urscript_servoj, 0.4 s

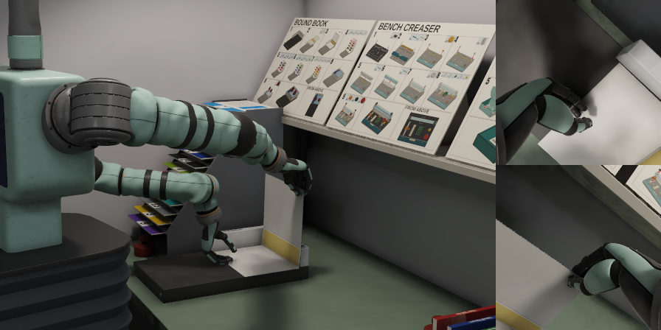R joints 78 14 -81 49 45 -62 112, 677 -3 1049, 33 13 -94, 92 -25 29, 0, tips 13 36 104, 18 44 105, 2 45 105. L joints 41 19 -44 67 58 -84 -126, 554 120 879, 79 -16 -59, 58 -11 80, 11, tips 13 -27 105, 18 -52 105, 3 -51 105. Torso joints 390. Base. Camera -562 -1433 1507, 59 78 -20, 80 -60 0
servoj([1.3678, 0.2449, -1.4056, 0.8614, 0.7841, -1.0748, 1.9481]) # right
rq_move(255) # right
set_thumb([0.013, 0.036, 0.104]) # right
set_index([0.018, 0.044, 0.105]) # right
set_middle([0.002, 0.045, 0.105]) # right
servoj([0.7208, 0.3315, -0.7743, 1.1690, 1.0082, -1.4681, -2.1909]) # left
rq_move(219) # left
set_thumb([0.013, -0.027, 0.105]) # left
set_index([0.018, -0.052, 0.105]) # left
set_middle([0.003, -0.051, 0.105]) # left
set_torso([0.390])
set_base([0.000, 0.000, 0.0000])

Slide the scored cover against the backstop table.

servoj([1.3669, 0.2369, -1.4065, 0.8439, 0.7839, -1.0637, 1.9404]) # right
set_thumb([0.016, 0.062, 0.089]) # right
set_index([0.016, 0.024, 0.094]) # right
set_middle([0.003, 0.037, 0.102]) # right
servoj([0.7370, 0.3189, -0.7760, 1.1257, 0.9995, -1.4399, -2.2120]) # left
rq_move(210) # left
set_index([0.018, -0.051, 0.106]) # left
set_middle([0.003, -0.057, 0.107]) # left
set_base([0.000, 0.000, 0.0001])
